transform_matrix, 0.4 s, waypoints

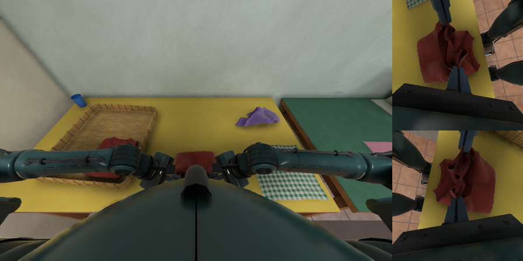R 288 -64 107, 11 47 -87, 88 37 31, 3. L 282 72 109, 9 -49 -87, -88 37 -30, 3. Base. Head 0 50. Camera 106 0 588, 64 0 -77, 0 -100 0
right matrix: -0.465 0.879 0.107 0.288 0.801 0.366 0.474 -0.064 0.377 0.306 -0.874 0.107; gripper: 0.003
left matrix: -0.471 -0.877 0.094 0.282 -0.790 0.372 -0.488 0.072 0.393 -0.304 -0.868 0.109; gripper: 0.003
base: 0.000 0.000 0.000
head: 0.000 0.873

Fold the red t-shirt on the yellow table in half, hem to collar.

right matrix: -0.609 0.790 0.069 0.263 0.719 0.512 0.470 -0.064 0.336 0.336 -0.880 0.057; gripper: 0.000
left matrix: -0.617 -0.785 0.054 0.257 -0.706 0.522 -0.479 0.072 0.348 -0.333 -0.876 0.059; gripper: 0.000
